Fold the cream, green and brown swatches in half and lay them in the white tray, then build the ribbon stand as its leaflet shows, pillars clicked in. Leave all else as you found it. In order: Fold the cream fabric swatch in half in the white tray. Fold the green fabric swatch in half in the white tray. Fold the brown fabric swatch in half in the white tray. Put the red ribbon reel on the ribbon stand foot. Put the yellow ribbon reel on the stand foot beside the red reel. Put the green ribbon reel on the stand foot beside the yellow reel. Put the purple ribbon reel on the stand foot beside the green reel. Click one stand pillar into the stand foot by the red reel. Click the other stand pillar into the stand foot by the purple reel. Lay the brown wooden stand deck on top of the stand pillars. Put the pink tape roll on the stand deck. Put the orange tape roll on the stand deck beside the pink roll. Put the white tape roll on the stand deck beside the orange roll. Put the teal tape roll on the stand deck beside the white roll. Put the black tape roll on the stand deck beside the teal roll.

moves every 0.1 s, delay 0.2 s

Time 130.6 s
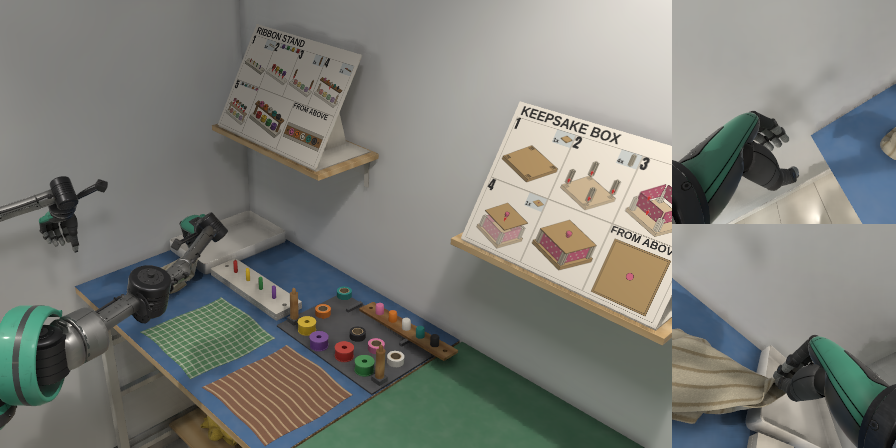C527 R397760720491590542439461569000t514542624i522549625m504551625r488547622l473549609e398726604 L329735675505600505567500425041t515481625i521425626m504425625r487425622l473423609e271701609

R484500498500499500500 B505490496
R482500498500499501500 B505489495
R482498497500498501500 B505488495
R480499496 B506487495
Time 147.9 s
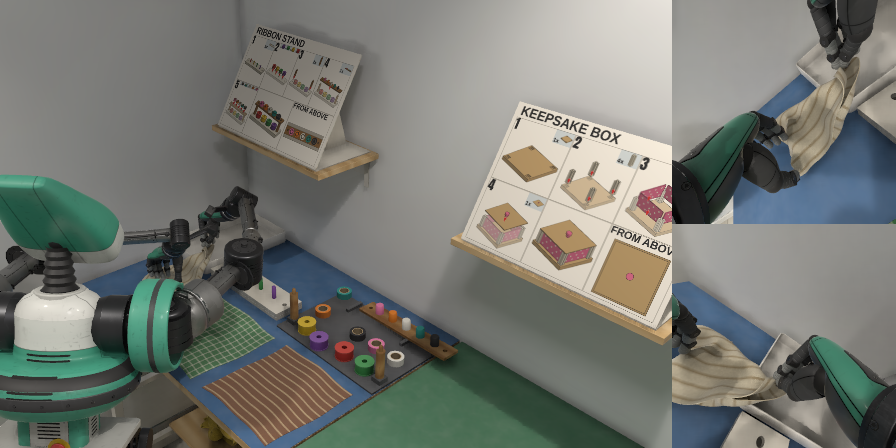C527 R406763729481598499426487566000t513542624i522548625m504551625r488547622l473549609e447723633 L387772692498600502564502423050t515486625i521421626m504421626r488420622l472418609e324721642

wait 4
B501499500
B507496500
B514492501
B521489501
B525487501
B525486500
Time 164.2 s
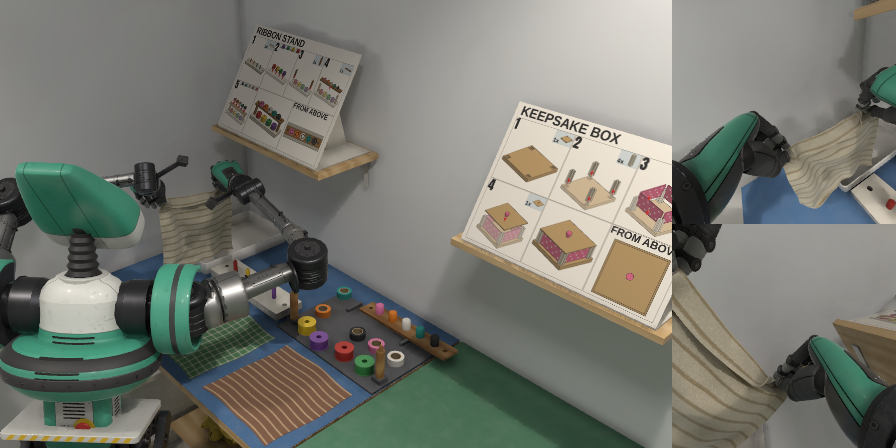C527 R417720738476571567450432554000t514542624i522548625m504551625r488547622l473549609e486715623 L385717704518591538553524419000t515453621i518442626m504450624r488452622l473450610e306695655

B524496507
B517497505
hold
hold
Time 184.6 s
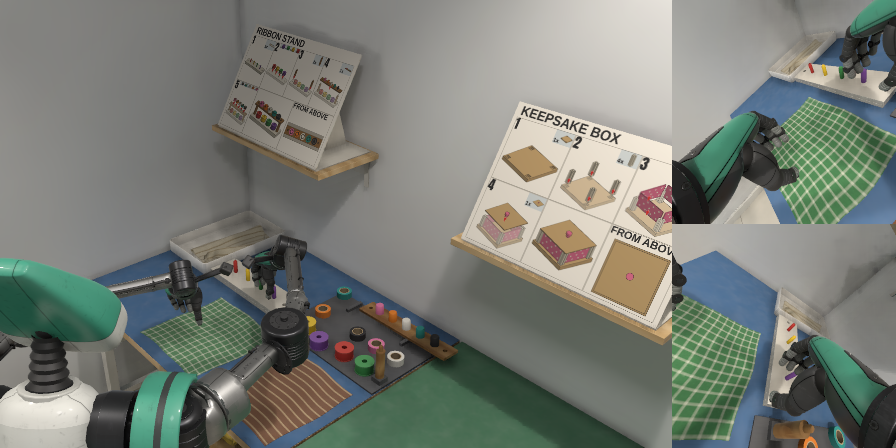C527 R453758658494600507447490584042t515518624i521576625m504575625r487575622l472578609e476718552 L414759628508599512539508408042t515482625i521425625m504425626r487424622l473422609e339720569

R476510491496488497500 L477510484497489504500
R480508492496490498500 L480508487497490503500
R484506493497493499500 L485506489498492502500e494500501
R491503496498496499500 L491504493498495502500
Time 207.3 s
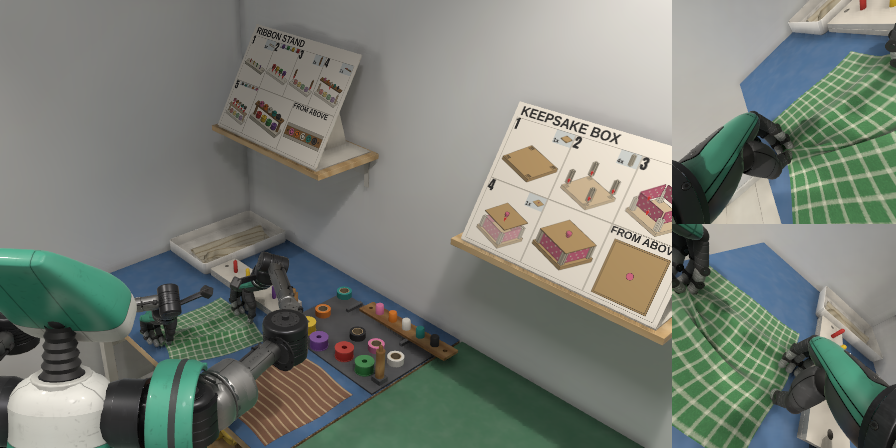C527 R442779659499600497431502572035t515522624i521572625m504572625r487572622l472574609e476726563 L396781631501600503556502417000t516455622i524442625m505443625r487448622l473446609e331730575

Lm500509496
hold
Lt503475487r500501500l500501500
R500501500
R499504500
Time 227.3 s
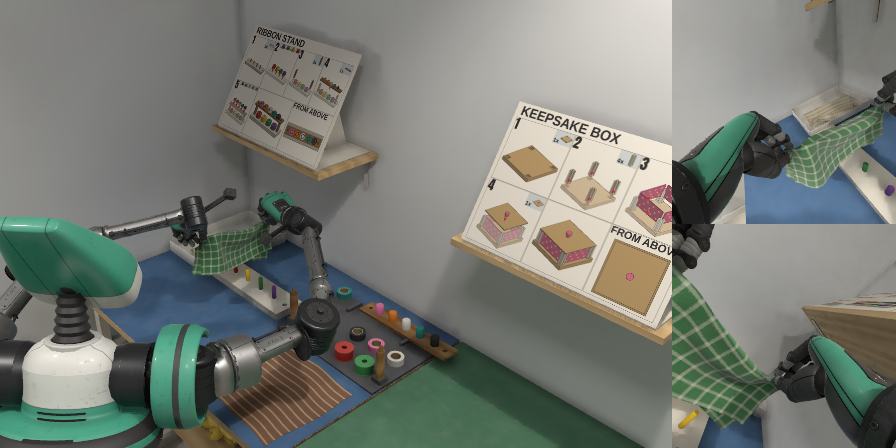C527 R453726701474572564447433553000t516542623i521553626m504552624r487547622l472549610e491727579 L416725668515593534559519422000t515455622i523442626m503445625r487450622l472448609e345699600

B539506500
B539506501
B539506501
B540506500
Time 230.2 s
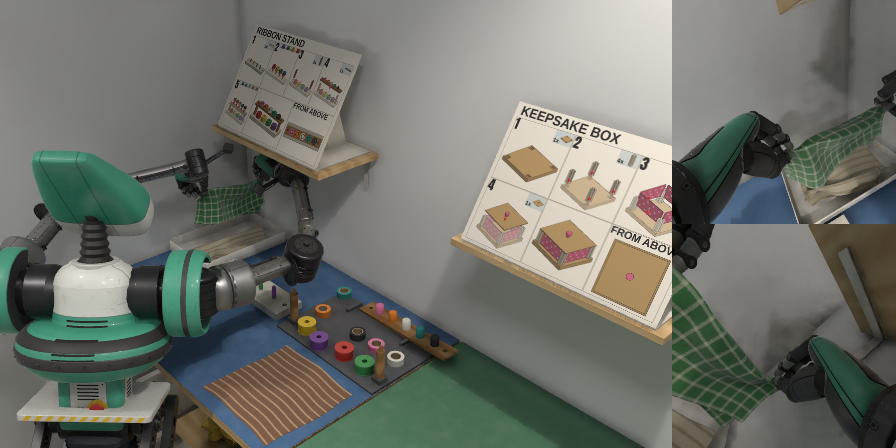C527 R443726768473572564447433552000t516542623i521553626m504552624r487547622l472549610e481727644 L406725734515593534559519422000t515455622i523442626m503445625r487450622l472448609e336699664

R501502499 L500502500
R501504498499500500500 L500505500
R502508498498500499500 L501509499499500500500
R503510497498500499500 L501510499
R504512497498500499500 L501511499499500501500
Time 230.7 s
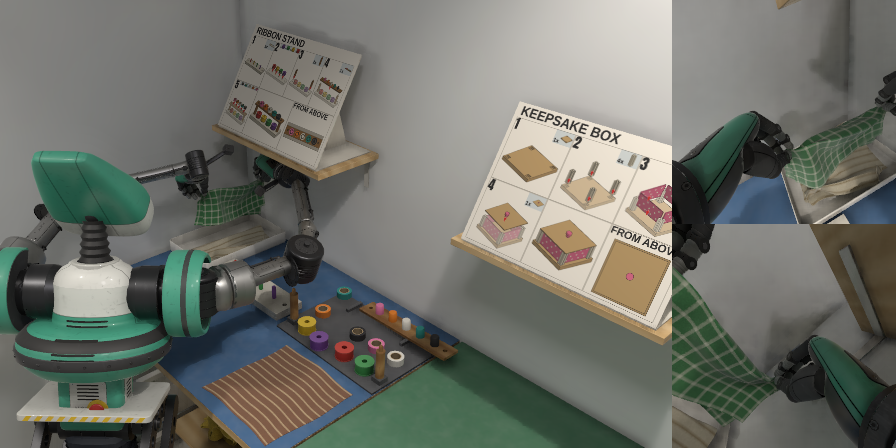C527 R444728767474573563447434553000t516542623i521553626m504552624r487547622l472549610e482727644 L406727734515593534559519422000t515455622i523443626m503445625r487450622l472448609e336700665

R504511496498501499500 L501512499499500501500
R504511496498501499500 L502513499
R504511496498500499500 L502512499499500500500
R503512497498500499500 L501512500499500500500
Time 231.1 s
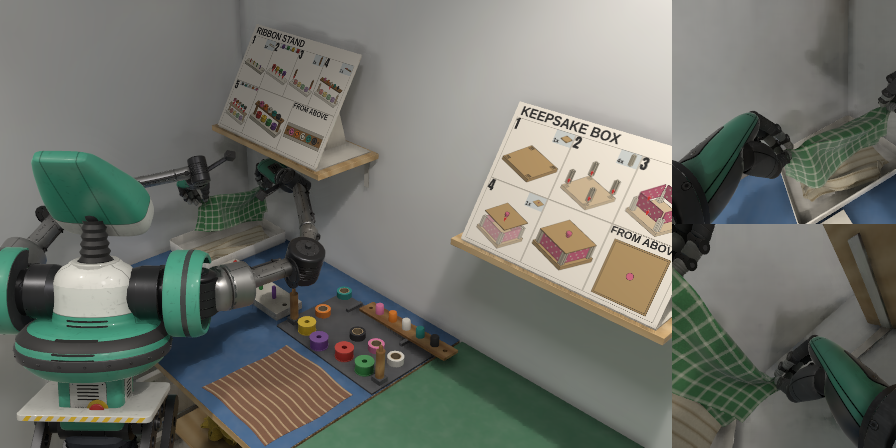C527 R445733766475575562446437556000t516542623i521553626m504552624r487547622l472549610e483728642 L407732734514593533559518422000t515455622i523443626m503445625r487450622l472448609e336702665

R503512497498500499500 L501512500
R503512497498500499500 L501512499499500500500
R504511497498500499500 L502511499498500501500
R504511496498500499500 L501512499
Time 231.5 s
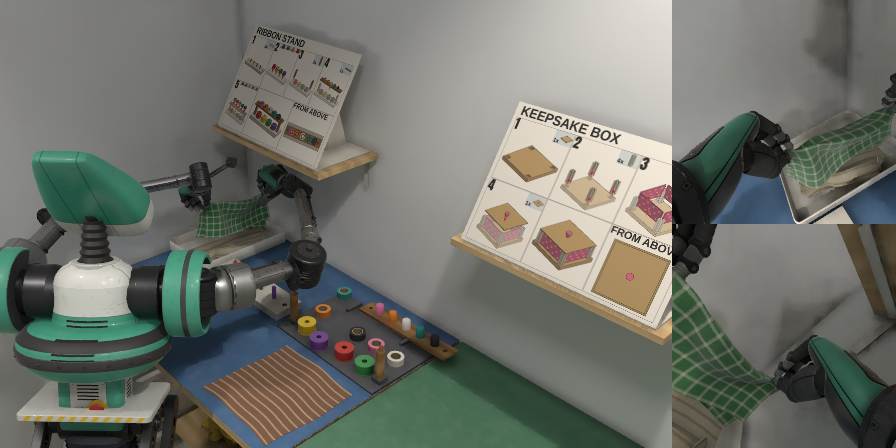C527 R447738765476577559445439557000t516542623i521553626m504552624r487547622l472549610e483729641 L407737734514594531559517421000t515455622i523443626m503445625r487450622l472448609e337705666

R503511497498500499500 L501512499
R500510500498500499500 L500510500
R496509504498500499500 L499508501499500500500
R493508507498501499500 L499508501
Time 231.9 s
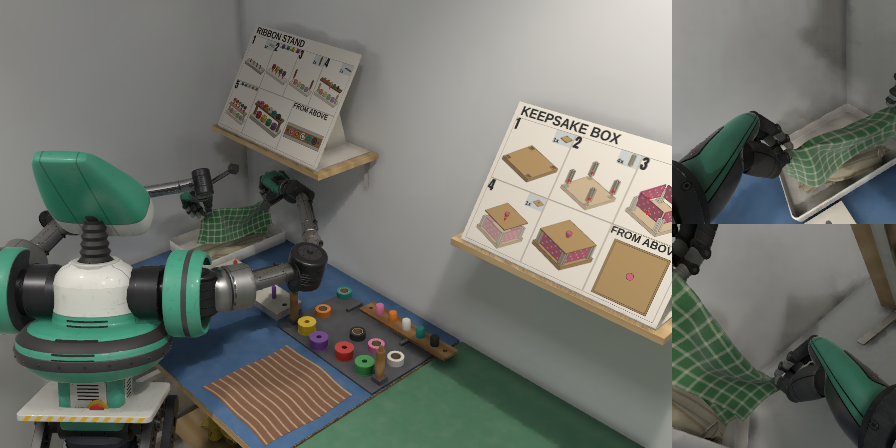C527 R448743764477579557445441559000t516542623i521553626m504552624r487547622l472549610e484730641 L408742733513594530559517421000t515455622i523443626m503445625r487450622l472448609e337707666

R493508508498501499500 L499508501e500500500
R492507507498500500500 L499507501
R493507507498500500500 L499506501499500500500
R494508505498500499500 L499507500
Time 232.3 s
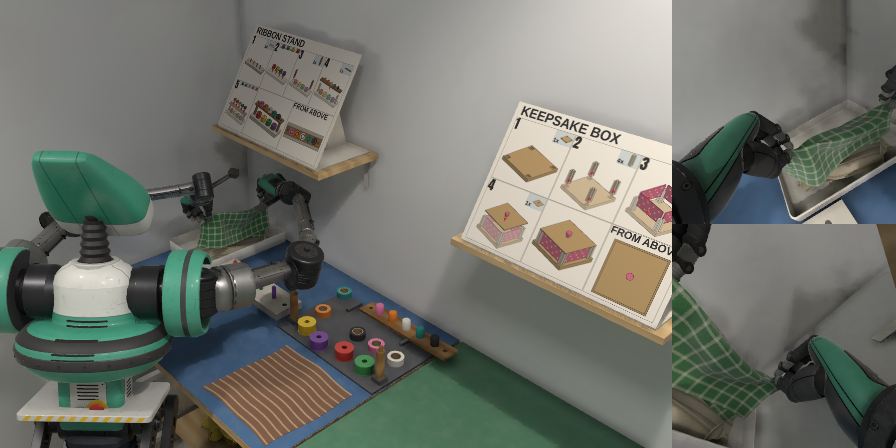C527 R445746767478581555444444561000t516542623i521553626m504552624r487547622l472549610e481730644 L408745734513595529559516421000t515455622i523443626m503445625r487450622l472448609e337708666

R497507503498500499500 L500507500499500501500
R502506498498500499500 L500506499
R506505494498500499500 L501506498499500501500
R507504493498500499500 L501505498
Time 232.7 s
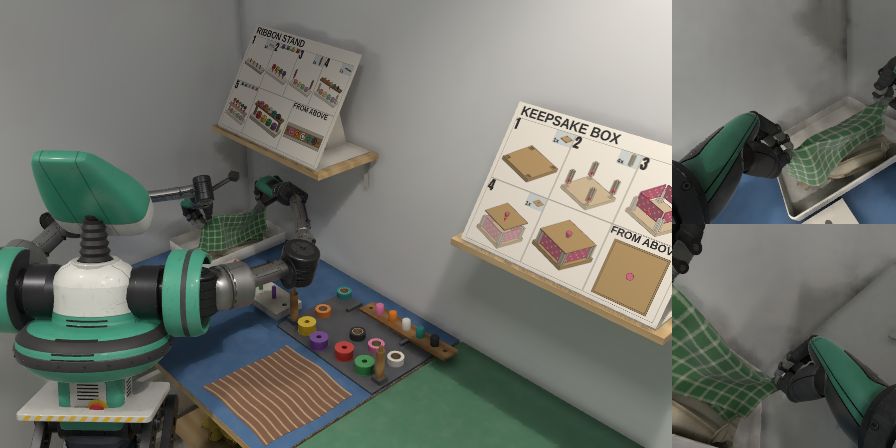C527 R444749768479583552444446563000t516542623i521553626m504552624r487547622l472549610e479731646 L408748734513595528559515421000t515455622i523443626m503445625r487450622l472448609e338709666

R504502494 L502504498
R502501497 L501502499
hold
hold
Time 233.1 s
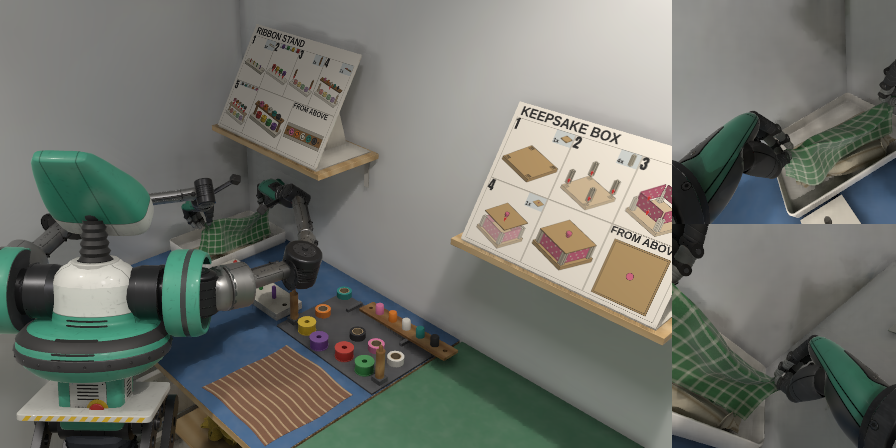C527 R446751766480584551443448564000t516542623i521553626m504552624r487547622l472549610e481731644 L408750733512595527559515421000t515455622i523443626m503445625r487450622l472448609e338710666

hold
R498499501 L498500501
R496500504 L497500502
R494500507 L496499504
R492500508e494496508 L495499506
R491499509 L494499507
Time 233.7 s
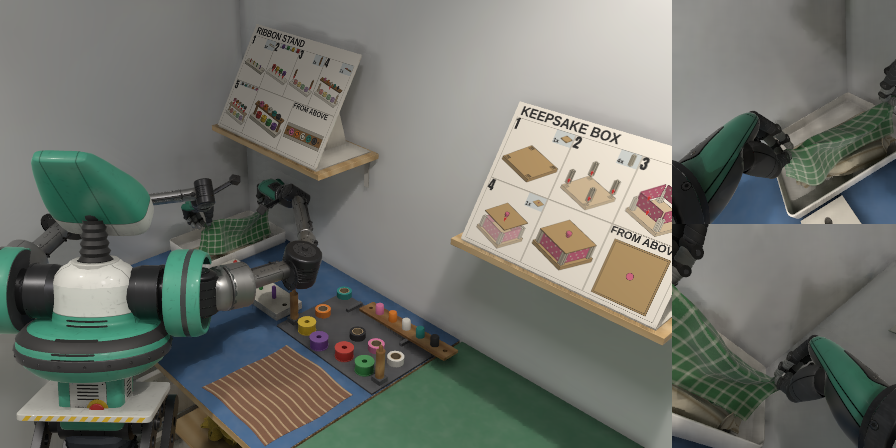C527 R445751767480584551443448564000t516542623i521553626m504552624r487547622l472549610e479731646 L407750734512595527559515421000t515455622i523443626m503445625r487450622l472448609e338710667

R491500509 L493499506500499501500
R490500509 L494499506
R490500509 L494500506
R491500509 L494500506
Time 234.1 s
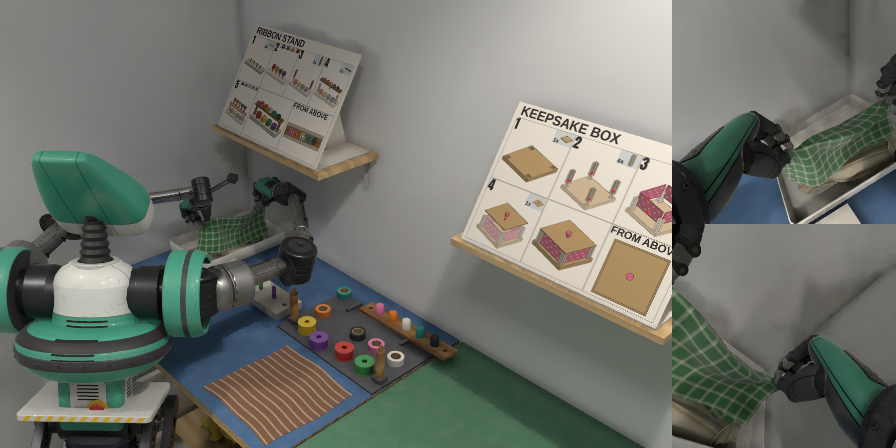C527 R442751770480584551443448563000t516542623i521553626m504552624r487547622l472549610e476730649 L405750737511596527559515421000t515455622i523443626m503445625r487450622l472448609e337710667

R491500509 L494499506
R493500507 L495499505
R495499505 L496499504
R497499503
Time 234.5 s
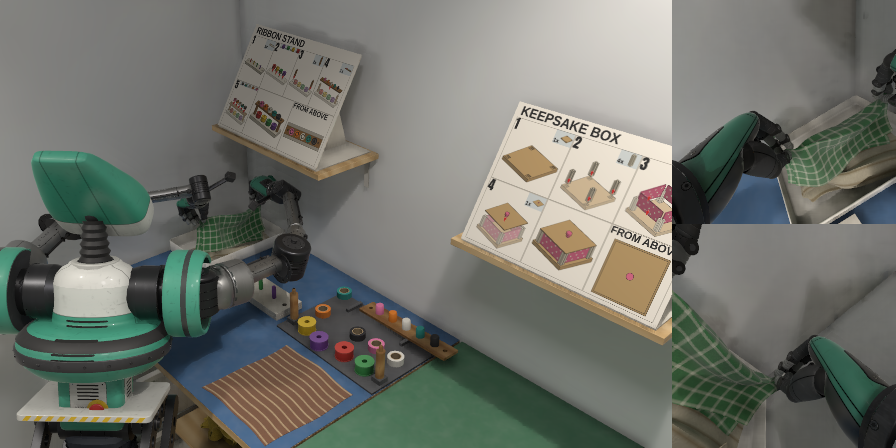C527 R438751774480584551443448563000t516542623i521553626m504552624r487547622l472549610e472730653 L403750739511596527559515421000t515455622i523443626m503445625r487450622l472448609e336711667

hold
hold
hold
hold
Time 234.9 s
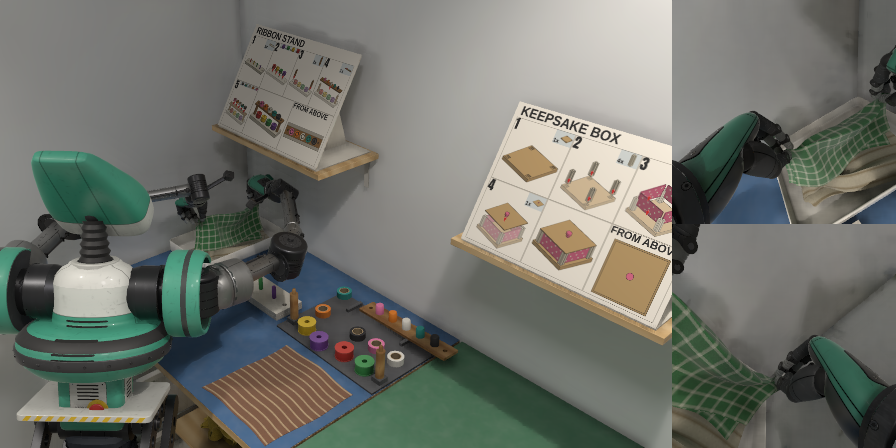C527 R437751775480584551443448563000t516542623i521553626m504552624r487547622l472549610e471730654 L402750740511596527559515421000t515455622i523443626m503445625r487450622l472448609e336711667

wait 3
R501497499 L500498499
R501494498 L501496499
R502490498 L501494498
R502489497 L502492498
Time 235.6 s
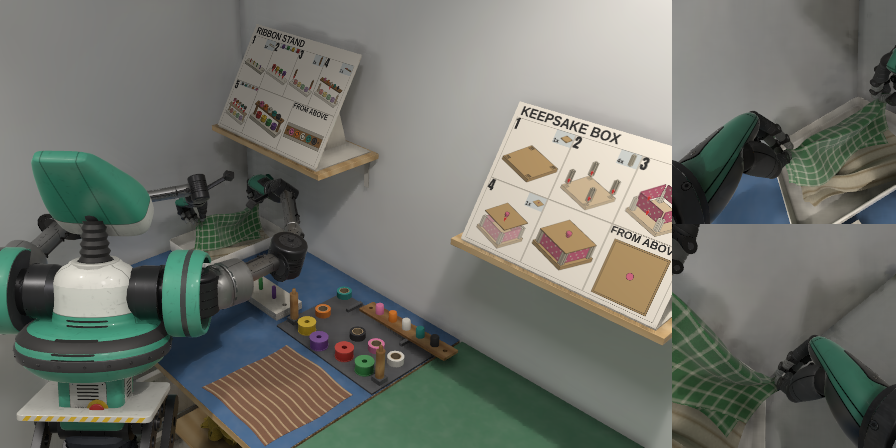C527 R437750775480584551443448563000t516542623i521553626m504552624r487547622l472549610e471730653 L402750740511596527559515421000t515455622i523443626m503445625r487450622l472448609e336711667

R503489496 L502493497
R504490495 L503494496
R507493493 L504497495
R508497491 L506498494
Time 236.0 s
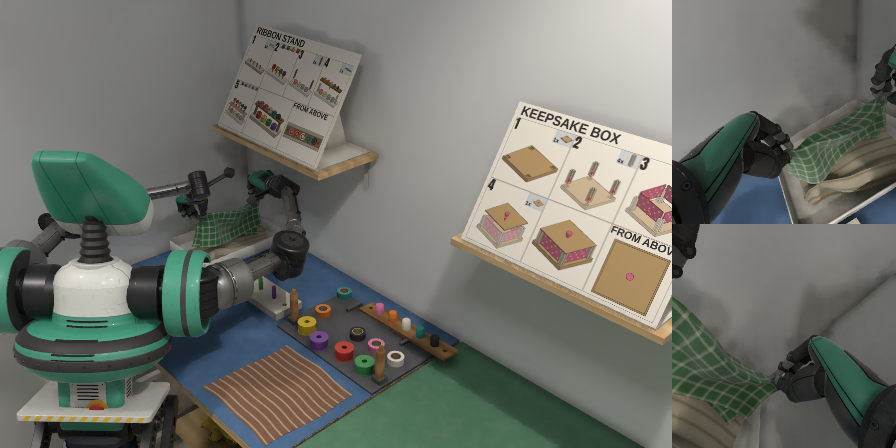C527 R438746774480584551443448564000t516542623i521553626m504552624r487547622l472549610e473728652 L403747739511596527559515421000t515455622i523443626m503445625r487450622l472448609e336710667

R509499490 L507499493
R509499490 L507499493
R509498490 L506499493
R508499490 L506500493500500499500e501496498
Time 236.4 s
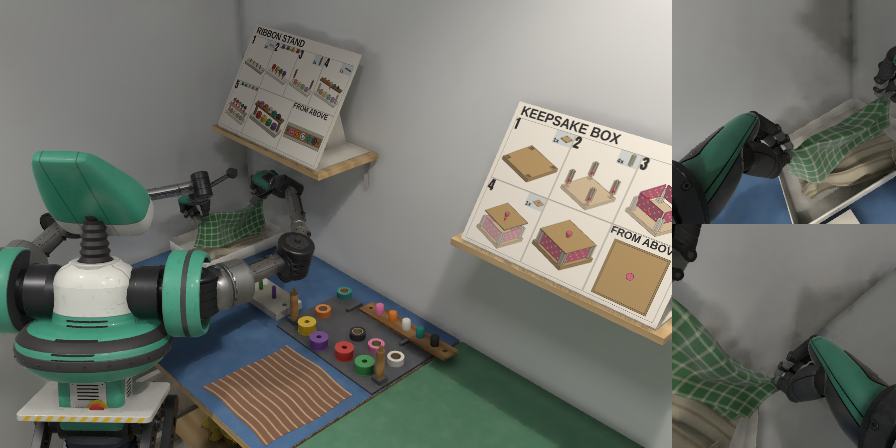C527 R442746770480584551443448564000t516542623i521553626m504552624r487547622l472549610e477728649 L405747737511596527559516421000t515455622i523443626m503445625r487450622l472448609e338709666

R509499490 L506500493
R509499490 L506499493
R507499492 L505499494
R505499495 L503499496
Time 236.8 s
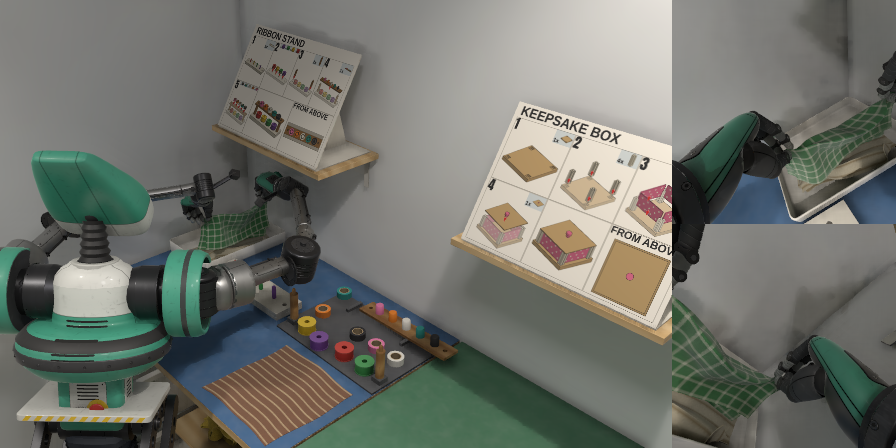C527 R446745766480584551443448564000t516542623i521553626m504552624r487547622l472549610e480728645 L408747734512596527559515421000t515455622i523443626m503445625r487450622l472448609e339708666

R502500497 L501500498
hold
hold
R501499500
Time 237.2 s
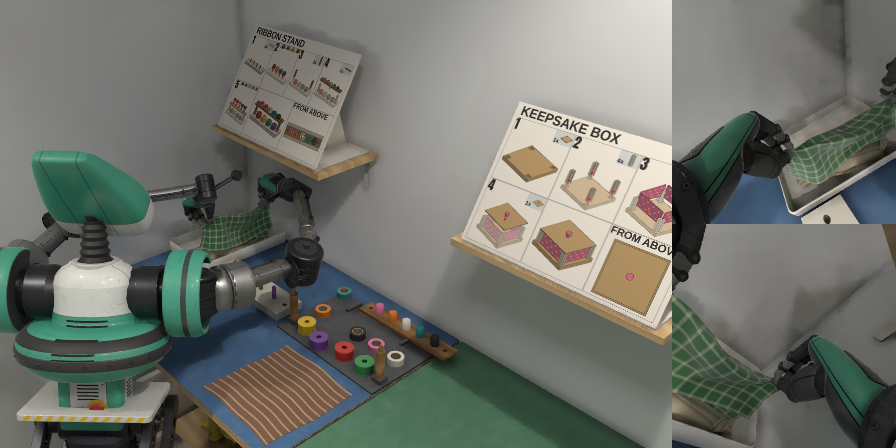C527 R447745765480584551443448564000t516542623i521553626m504552624r487547622l472549610e482729643 L409747733512596527560515421000t515455622i523443626m503445625r487450622l472448609e340708666

hold
hold
hold
hold
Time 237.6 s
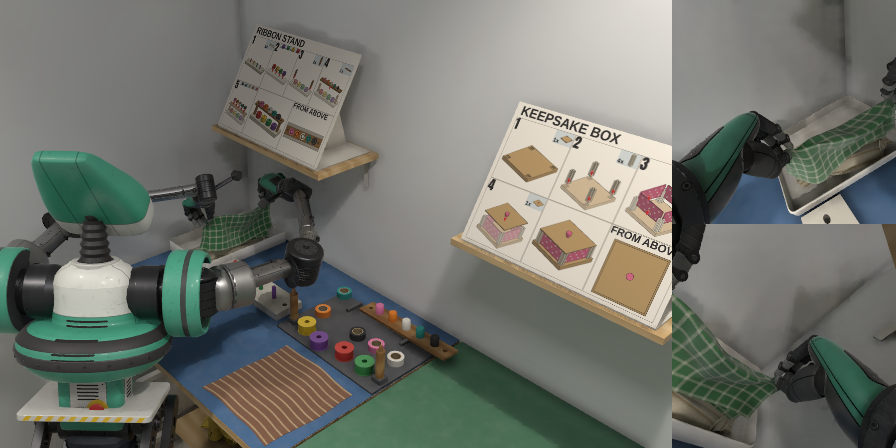C527 R447745765480584551443448564000t516542623i521553626m504552624r487547622l472549610e482729644 L409747733512596527559515421000t515455622i523443626m503445625r487450622l472448609e340708666

hold
R499502500499500500500 L500501500
R498505501 L500503500
R498508501 L500506500
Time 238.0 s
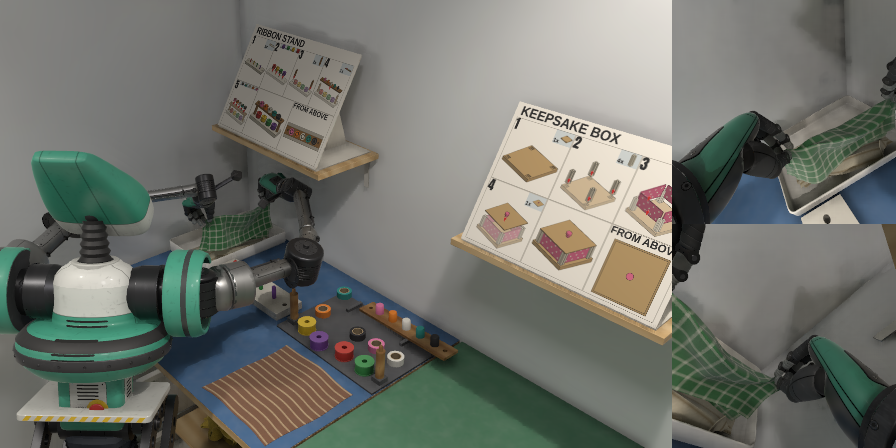C527 R447746765480584551443448564000t516542623i521553626m504552624r487547622l472549610e481729644 L409747733512596527560515421000t515455622i523443626m503445625r487450622l472448609e340708666

R498511502499500499500 L500507500
R497511503 L498507501
R495510505498500499500e495498506 L496507503
R494508506 L494507505499500501500
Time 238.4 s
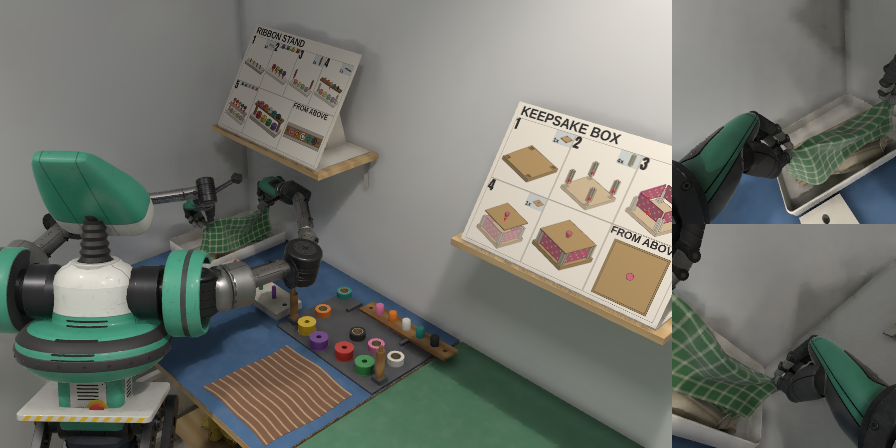C527 R446750766480585549443449564000t516542623i521553626m504552624r487547622l472549610e480730645 L409750733512596527559515421000t515455622i523443626m503445625r487450622l472448609e339710666

R493507507498500499500 L494508506
R493508507498500499500 L495507506499500501500
R493508507 L494507506500500501500
R493508507498501500500 L494507506500501501500
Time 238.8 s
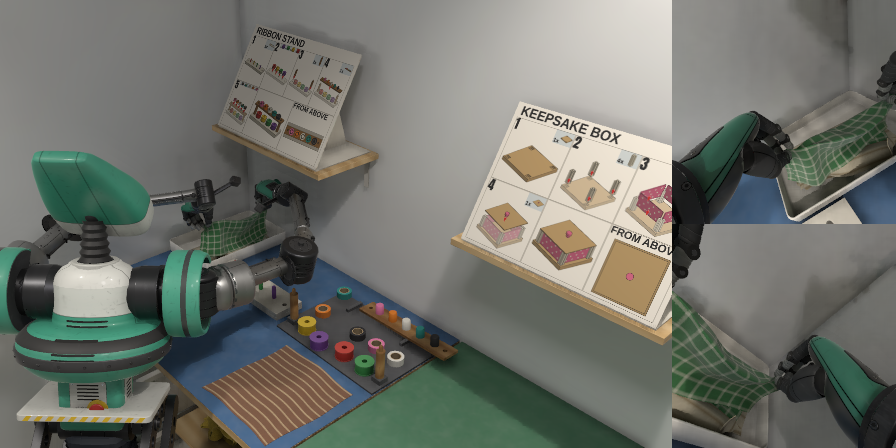C527 R444753768481586547442452566000t516542623i522553626m504552624r487547622l472549610e477729648 L406753736511596526559515421000t515455622i523443626m503445625r487450622l472448609e339712667

R494508507498501500500 L493508507500501501500
R493507507498500500500 L493509507e499509503
R493508506498500499500 L493509507500500501500e498511502
R493508507497501500500 L494509507500500501500
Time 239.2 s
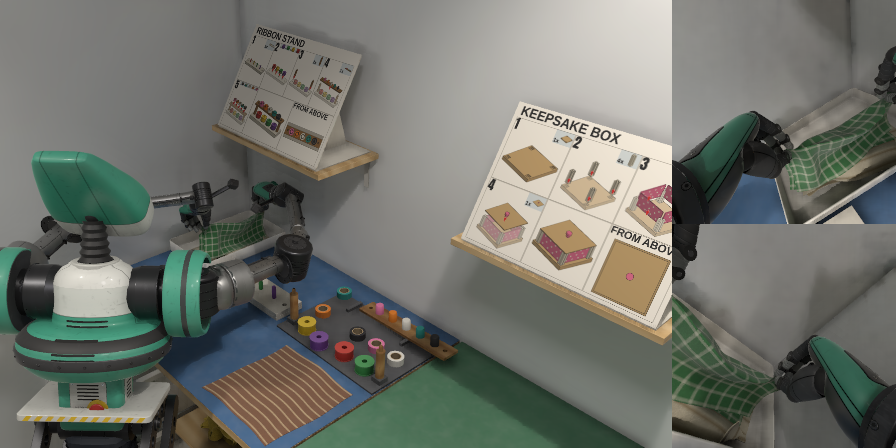C527 R441757771482588545442454567000t516542623i522553626m504552625r487547622l472549610e474730652 L404756738510596526558515420000t515455622i523443626m503445625r487450622l472448609e337714667

R493508507 L494508507500500501500
R493508507498501500500 L494508507500501501500
R493508507498500499500 L494508507500501501500
R493508507498500499500 L493508506500500501500
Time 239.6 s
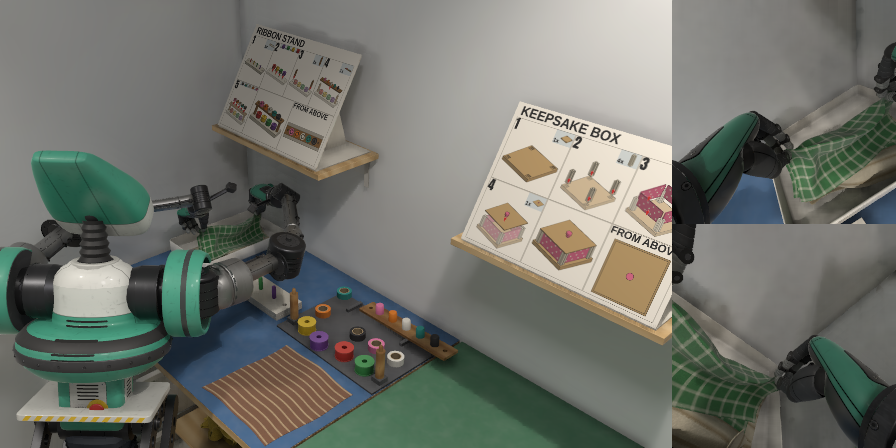C527 R438760774482589542443456569000t516542623i522553626m504552625r487547622l472549610e469731655 L401760741508596525558516420000t515455622i523443626m503445625r487450622l472448609e337717668

R494508507498500500500 L493508506500500501500
R494508507498501500500 L494508507500500502500
R493508507 L494508507
R493507507499501500500 L494508506e498510501
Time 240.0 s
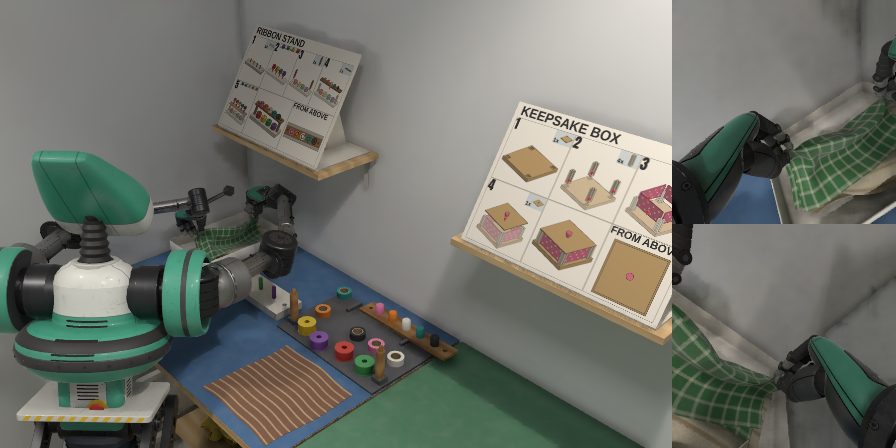C527 R435764777482590539443458571000t516542623i522553626m504552625r487547622l472549610e463731659 L399764744506597525557517420000t515455622i523443626m503445625r487450622l472448609e336718668

R494508507499501500500 L493508507501501501500e497512502
R493507507498500500500 L493509507
R493508507 L493508507501500501500
R493507507499501499500 L493508507501500502500
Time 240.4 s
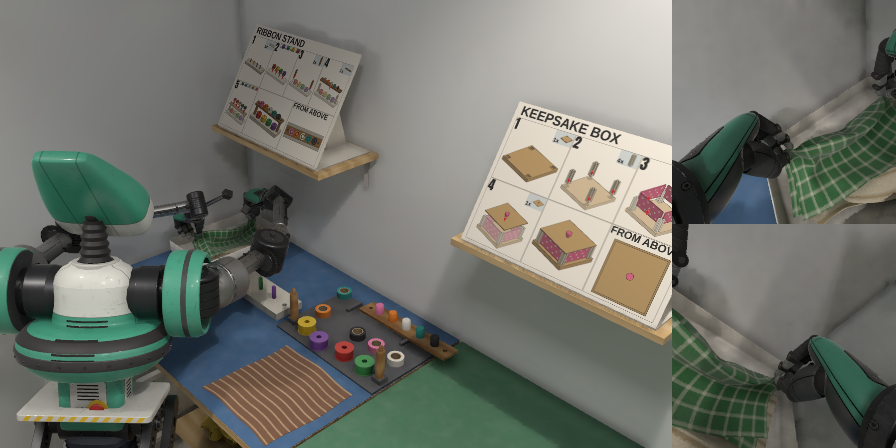C527 R433767780483591537444460572000t516542623i522553626m504552625r487547622l472549610e457732662 L396767747505597525556518419000t515455622i523443626m503445625r487450622l472448609e335722668

R494508506499501499500 L494508506
R495506506 L496507505
R496505504499500500500 L496505504
R497502502 L498502502500500501500
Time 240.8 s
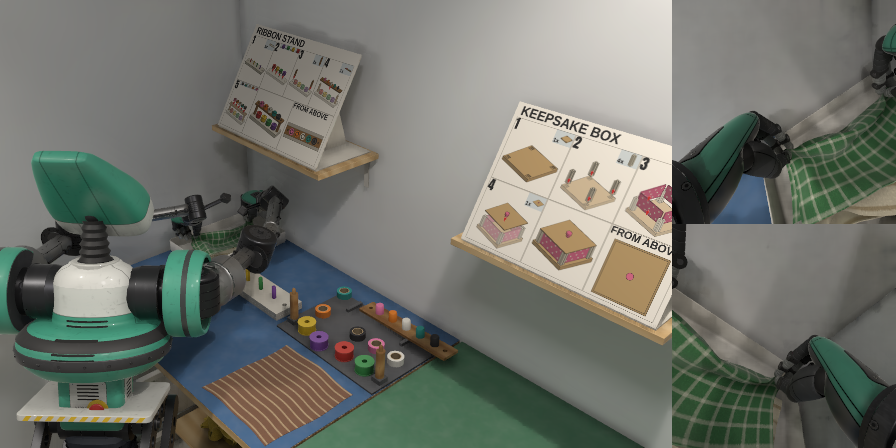C527 R430770782483592536444461573000t516542623i522553626m504552625r487547622l472549610e448731666 L394771750503596526556520419000t515455622i523443626m503445625r487450622l472448609e335724668

hold
hold
hold
R500500500
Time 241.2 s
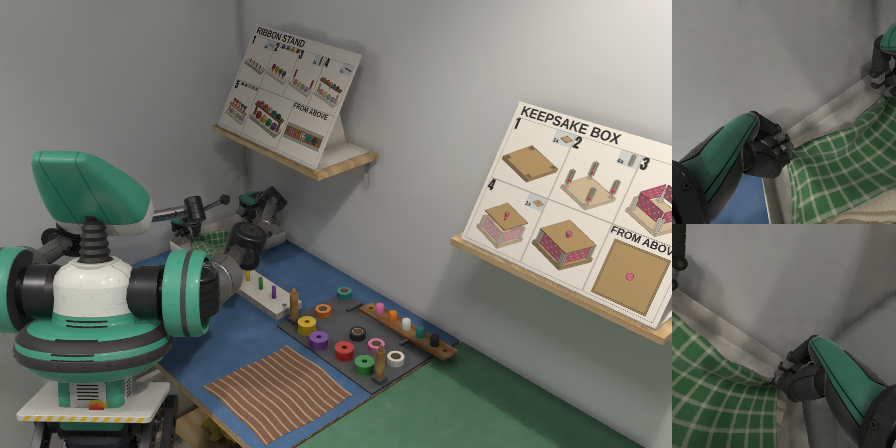C527 R430771783483592536444461573000t516542623i522553626m504552625r487547622l472549610e444730667 L393771750503597526556520419000t515455622i523443626m503445625r487450622l472448609e336724668

hold
hold
R500500500 L499501500
R499502501501501501500 L498503501501499500500
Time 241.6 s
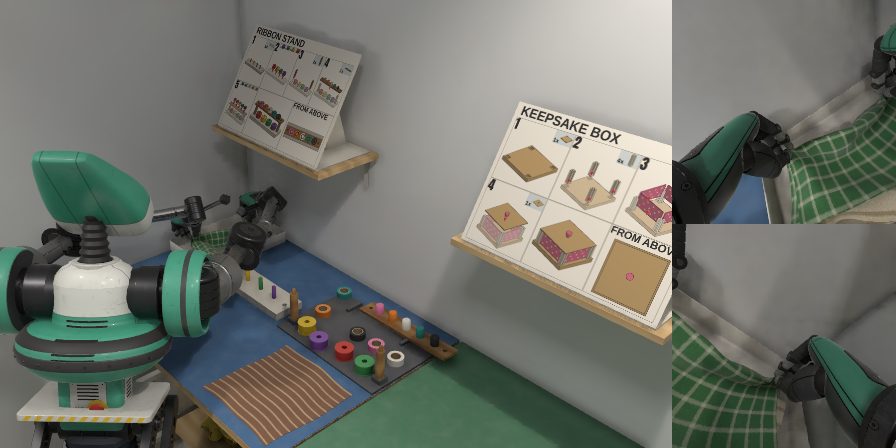C527 R430771783483592536444461573000t516542623i522553626m504552625r487547622l472549610e444730667 L393771750503597526556520419000t515455622i523443626m503445625r487450622l472448609e336724668

R497505503503501502500 L497506502502499501500
R497507503504501502500 L497507503502498502500
R496507503504500503500 L497508503502498502500e504509498
R497507503504501503500 L497507502503498502500e503510498
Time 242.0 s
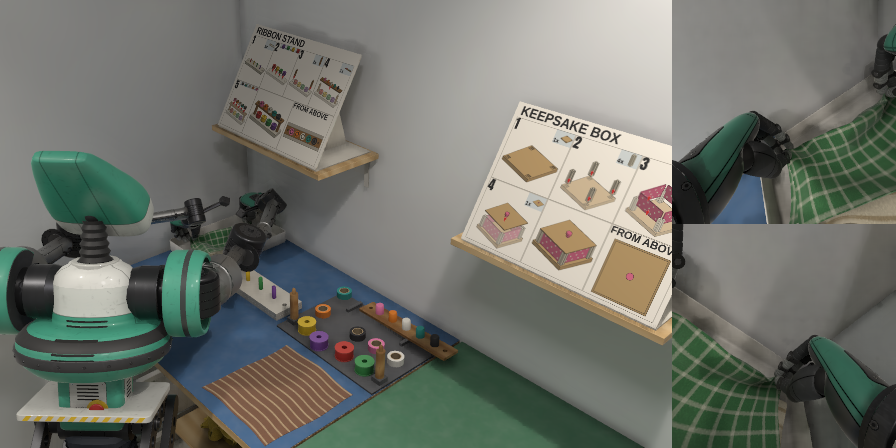C527 R428773784482590539445458572000t516542623i522553626m504552625r487547622l472549610e443732667 L392773751501596528557522421000t515455622i523443626m503445625r487450622l472448609e336725668

R496506503504501502500 L497507501
R498504502503501501500 L497504502502499501500
hold
hold
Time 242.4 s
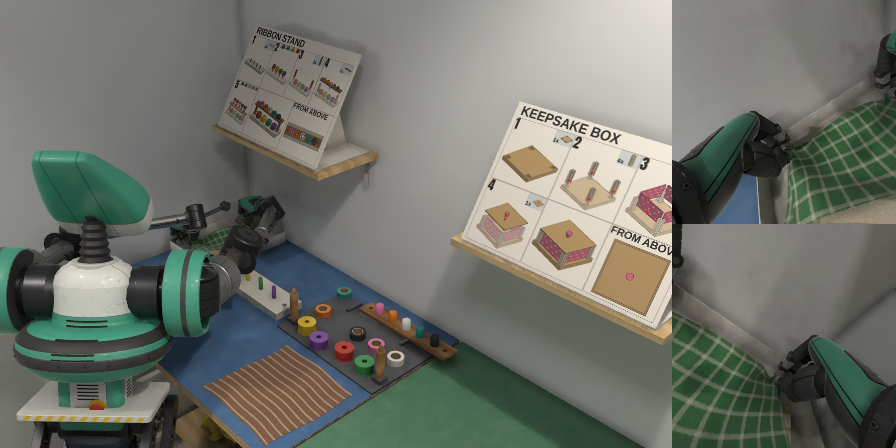C527 R427775785479588544447453570000t516542623i522553626m504552625r487547622l472549610e441734667 L391776752499595531558526423000t515455622i523443626m503445625r487450622l472448609e337728667

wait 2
Rt500512495i499489496m500498499r500501500 Lt503477488i497517493m501508496r500499500l500499500
Rt500504498i499497498m500503500r499507500l498507501 Lt502489495i497509496m501502498r500494500l499494501
Rt499492500i499507499m500510500r500512501l500511500 Lt500507501i498498499m501494500r500489500l499488501
Rt499487501i499513500m500513501r500514500l499519500 Lt500516503i498493500m501490501r500486500l500486500
Rt499485502i500512500r501509499l501512499 Lt500518503i499492500m501491501
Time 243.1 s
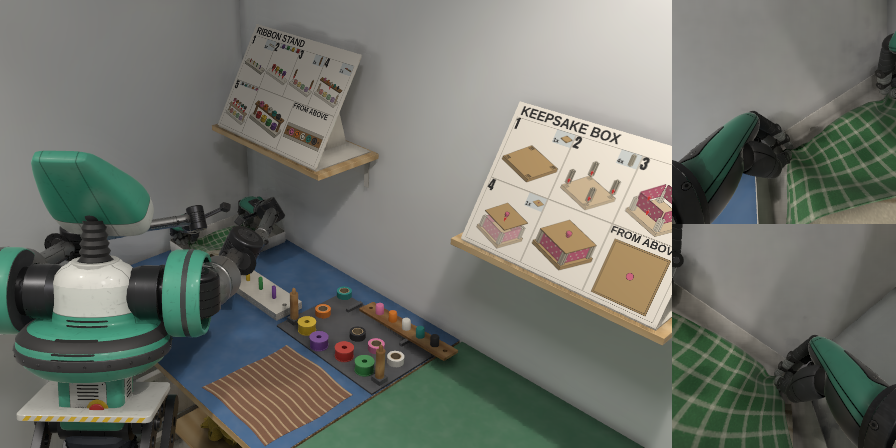C527 R427775786479587544447452570000t515541623i521555626m504555624r487553622l471555610e441734667 L391776752498595531558526423000t515456622i522441625m504443625r487445622l472442610e337728667

Rt500491501i500507500r500508499l500508499
Rt500497501l501502499 L500500499t500505500i500498500m500499499
Ri500499500
Lt500499500
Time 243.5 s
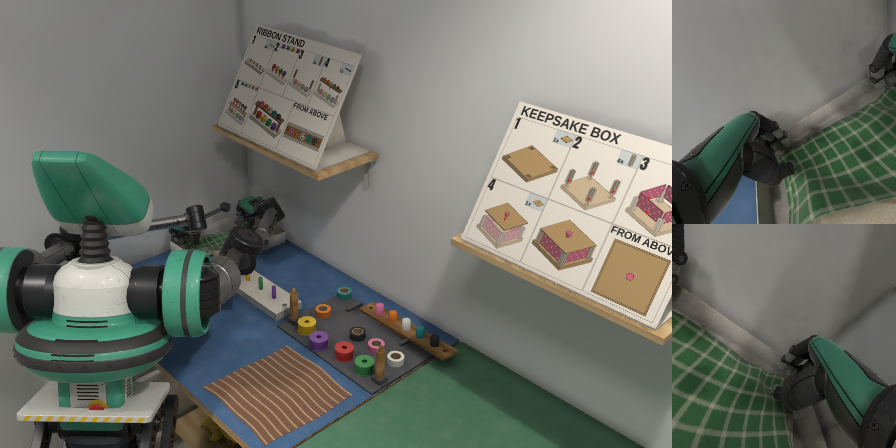C527 R427775786479587544447452570023t515528624i521566625m504565625r487565621l472568609e441734667 L391776752498595531558526423024t515473624i521434625m504434626r487435622l472432609e337728667

hold
hold
Lm500500501
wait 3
R500496500e504500499 L500496500
R500492500e510501498 L500492500
R500488499e516500496 L500488499
